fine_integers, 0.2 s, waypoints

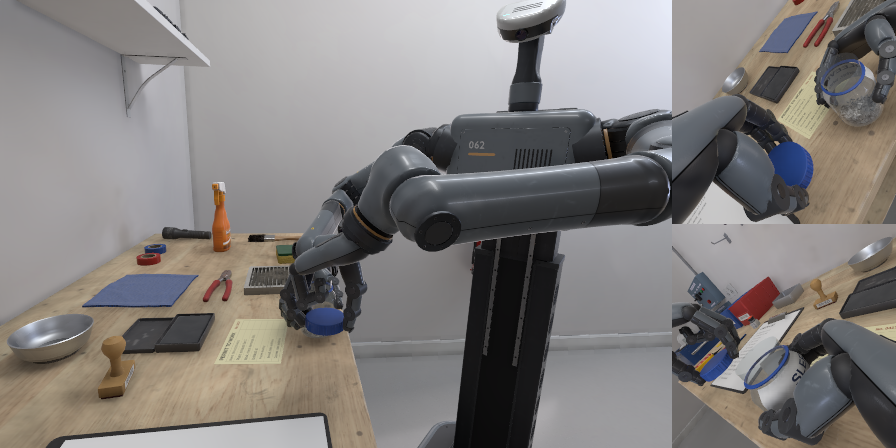R 528 -185 62, 44 85 -29, 89 -46 -1, 55, tips 18 14 123, 27 86 127, 6 85 125, -16 86 121. L 617 -95 107, 0 1 -100, -29 96 0, 47, tips 18 -14 123, 26 -77 125, 6 -77 124, -14 -43 56. Camera 958 199 339, -76 -62 -21, -64 77 2
52769,-18472,6224,-18126,-10955,-13414,5496,1847,1414,12345,2707,8599,12675,560,8521,12494,-1613,8640,12094,61668,-9451,10683,-4680,31040,76,4660,1819,-1399,12345,2625,-7673,12481,560,-7746,12450,-1358,-4300,5595

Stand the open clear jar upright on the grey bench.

52614,-18601,5024,-18101,-10889,-13385,4014,1945,4716,11545,2697,7587,12676,560,6884,12110,-1614,7854,12076,61667,-9454,5683,-4678,30827,-535,3098,2215,-5464,11091,2463,-5537,11970,560,-5779,11787,-1342,-4256,5633
